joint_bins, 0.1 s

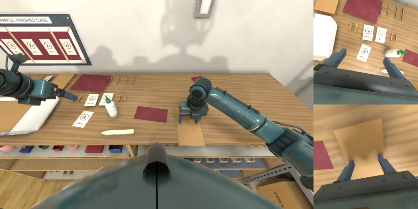R joints 45 34 -54 106 55 -104 57, 429 -154 14, 3 0 -100, -2 -100 0, 70. L joints 61 90 -58 128 73 -69 41, 422 375 175, 51 1 -86, 1 -100 -1, 110. Torso joints 422. Base. Head 0 48. Camera 107 0 488, 67 0 -74, 0 -100 0

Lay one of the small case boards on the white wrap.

128 130 123 138 130 127 138 162 129 128 129 128 129 127 128 255 126 128 128 128 128 128
